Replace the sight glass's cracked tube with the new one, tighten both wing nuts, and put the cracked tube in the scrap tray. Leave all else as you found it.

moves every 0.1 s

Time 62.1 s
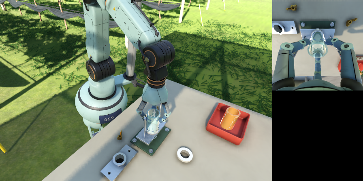C537 R515614359500600500593500537052t500466647i529517646m471518647e463511417

Rt500487500i512507500m488506500
Rt500490500i509505500m491505500
Rm495502500
R500498500t500496500i504502500m496502500
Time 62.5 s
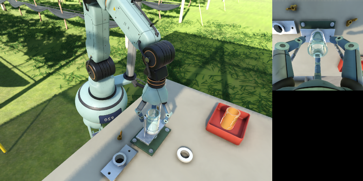C537 R515614359500600500593500537076t500454647i540523646m461523647e463511417

R500488500
R500478500
R503470498
R508465494
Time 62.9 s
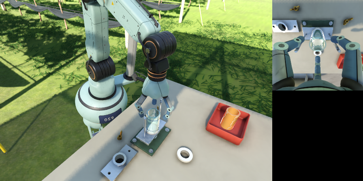C537 R515605359500600500593500537081t500451647i542524646m458524647e461511419

R521470483
R534477472
R542491467
R543505466
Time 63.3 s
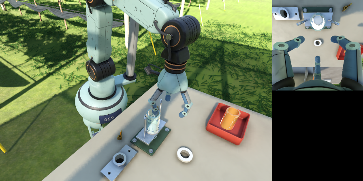C537 R528595348500600500593500537081t500451647i542524646m458525647e470514410

R538523470
R530539476
R522550483
R514554489
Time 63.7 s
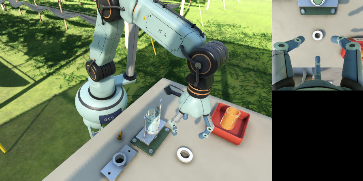C537 R542610337499600500593501537082t500451647i542524646m458525647e484523397

R508556493
R504553496
R501540499
R500526500
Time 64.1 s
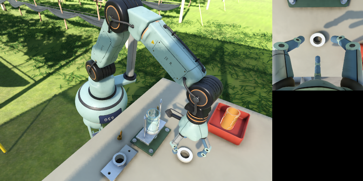C537 R544631336500600500593500537082t500451647i542524646m458525647e490529391

R500513500
R500504500
hold
hold
hold
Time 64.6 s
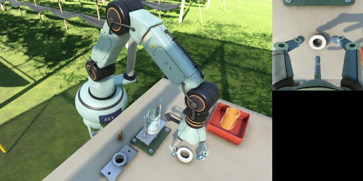C537 R544635336500600500593500537082t500451647i542524646m458525647e491530390

R501507500t500505500i496498500m504497500
R501515500
R501518499t500505500i496498500m504497500
R501515499t500505500i496497500m505497500
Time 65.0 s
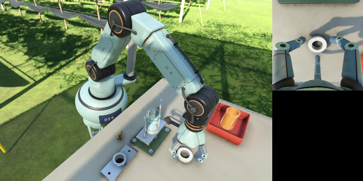C537 R545640335500600500593500537073t500456647i539523646m461522647e492532388

R500509500t500505500i496497500m505498500
Rt500505500i496498500m505498500
Rt500505500i496498500m505497500
Rt500505500i496498500m505497500
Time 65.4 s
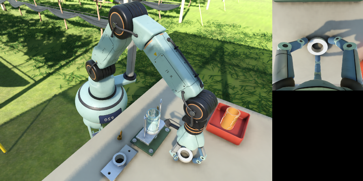C537 R544642335500600500593500537062t500462647i535520647m467520647e493533388

Rt500505500i496498500m505497500
Rt500505500i496498500m505497500
Rt500499500i496498500m500499500
Rt500501500i499499500m502498499
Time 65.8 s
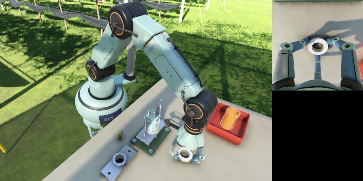C537 R544642335500600500593500537056t500465647i532518647m470518647e493533388

Rt500506498i494496498m507495497
Rt500512497i490494497m513492496
Rt500514496i486492495m516491494
Rm515491495
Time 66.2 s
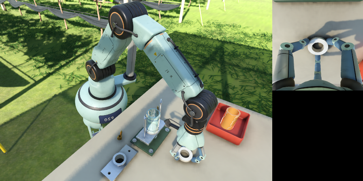C537 R544642335500600500593500537053t500466647i531518646m471517646e493533388

R500498500
R500488500t500512497
R500474500
R498458502
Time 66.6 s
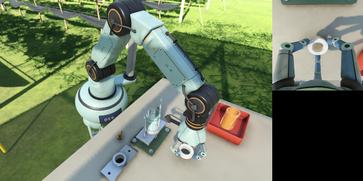C537 R544634335500600500593500537053t500466647i531518646m471517646e491531389

R496445503
R493440506
R489441509
R480446515
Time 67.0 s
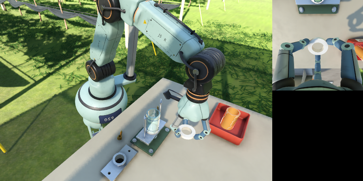C537 R540609339500600500593500537053t500466647i531518646m471517646e483523398

R471454522
R461470530
R455488535
R456502534
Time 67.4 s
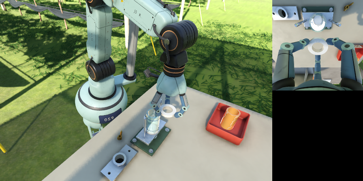C537 R523598352501600499593500537053t500466647i531518646m471517646e468513412

R462509529
R477515518
R492517507
R499512501
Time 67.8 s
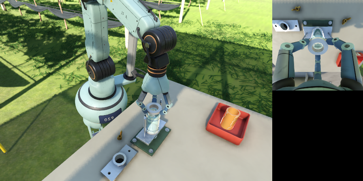C537 R515604359500600500593500537053t500466647i531518646m471517646e461511420

hold
hold
hold
R500505500
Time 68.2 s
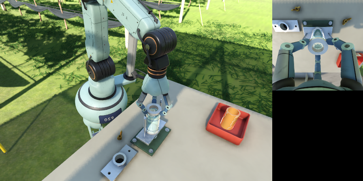C537 R515605359500600500593500537053t500466647i531518646m471517646e461511420

R500509500
R500510500
R500508500
R500504500
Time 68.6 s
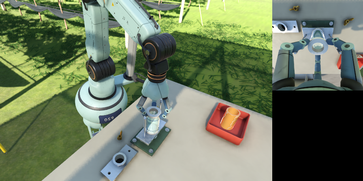C537 R515608359500600500593500537053t500466647i530518646m471518646e462511419

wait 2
Rt500506498i493496498m507495498
R500500500t500501500i499500500m501500500
Rt500498500i502501500m498501500
Rt500496500i503502500m497502500
Rt500489500i509505500m491505500
Rt500488500i510505500m490505500
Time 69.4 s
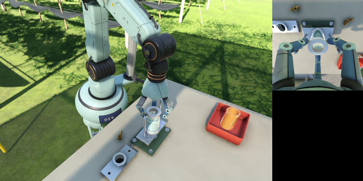C537 R515608359500600500593500537062t500461647i534520646m467520647e462511419

Rt500492500i506503500m493503500
Rt500498500i502501500
R500498500i499500500m501499500
R500489500t500505499i494497499m506496499
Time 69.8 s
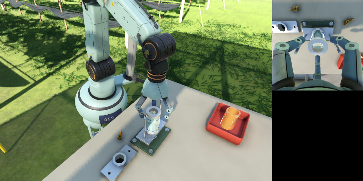C537 R515608359500600500593500537076t500454647i540523646m460523647e462511419

R497480498t500501500i499500500m501500500
R485482487t500506499i494496499m506497499
R472490475t500499500i501500500m498501500
R464496466t500499500
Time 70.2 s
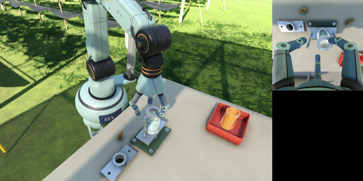C537 R508601353500600500593500537067t500458646i536521646m465521646e461511420

R459500462i502501501
R458509462
R460519465
R467533470
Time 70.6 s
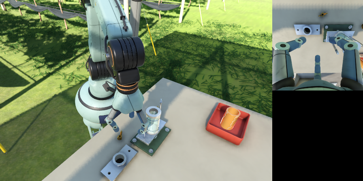C537 R491605337501600500593499537072t500456646i538522647m462522646e463512414

R476545477
R485552485
R492552492
R496541497
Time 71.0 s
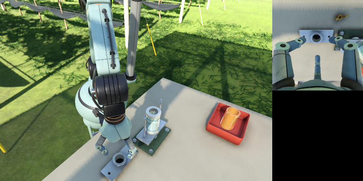C537 R483626330500600501593500537072t500456646i538522647m462522646e466517401

R499526500
R500513501
hold
hold
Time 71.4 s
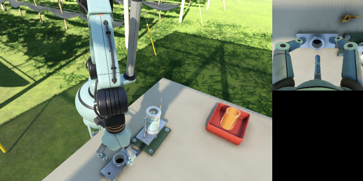C537 R482633330500600500593500537072t500456646i538522647m462522646e467518398

hold
hold
R500507499t500505500i495498500m504498500
R501514499
R501517499t500505500i496498500
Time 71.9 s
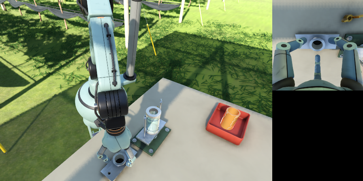C537 R483636330500600500593500537066t500459646i535520647m464521646e468519396

R500514499t500505500i496497500m504498500
R500509499t500505500i496497500m504498500
Rt500505500i496497500m504498500
R500500500t500505500i495497500m504498500
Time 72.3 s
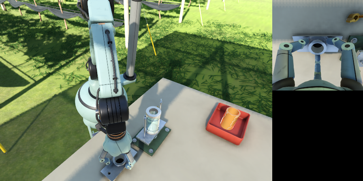C537 R483640329500600500593500537056t500465646i531518647m468519646e468520394

Rt500505500m504498500
Rt500505500i495498500m504498500
Rt500505500i495498500m504498500
Rt500499500i495497500m504498500
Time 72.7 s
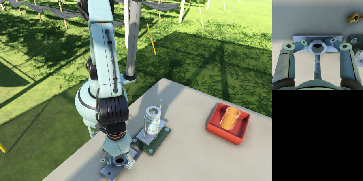C537 R483640329500600500593500537046t500470647i526515647m473516646e468520394

Rt500499500i499499500m504498500
Rt500505499i495497498m504498499
Rt500514495i485491493m514492494
Rt500522491i475486487m523486488
Rt500523490i473484485m525485486
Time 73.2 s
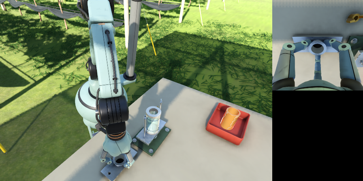C537 R483640329500600500593500537039t500472646i523514646m476515646e468520394

Rt500521491i475485486
hold
R500498500i477485487m523486488
R500497500
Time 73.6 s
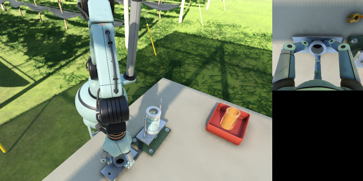C537 R483640329500600500593500537037t500473646i521513645m476514645e468520394

hold
hold
hold
R500486500
R500473501
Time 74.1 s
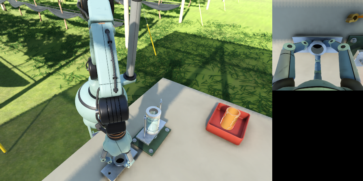C537 R483638329500600500593500537037t500473646i521513645m476514645e468520395

R500456501
R500445500
R500439500
R501439502
